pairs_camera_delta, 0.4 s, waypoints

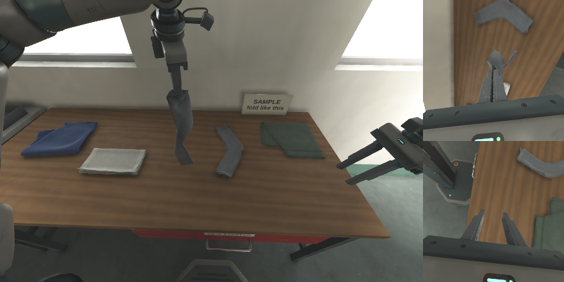R 428 102 496, -42 62 66, 4 -72 69, 46. L -108 -164 502, -9 47 88, 31 85 -42, 3. Base. Head 2 46. Camera 1449, 0 -69 -72

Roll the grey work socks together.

R: position x=+0 y=+0 z=+0 | L: position x=+7 y=-18 z=+10 rotation rx=+1.2 ry=+3.6 rz=+4.6 grip=-3 | base forward=+0 left=+0 turn_left=+0.0 | head pan=+0.2 tilt=+0.0
